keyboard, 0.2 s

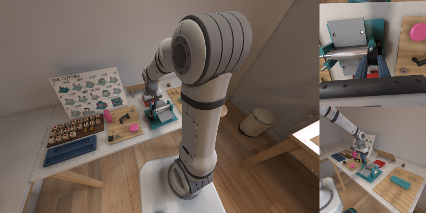R -44 517 462, 0 100 0, -91 0 -42, 22. Base. Camera 657, 0 75 66, 100 0 0

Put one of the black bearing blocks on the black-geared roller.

> f6 s1 x22
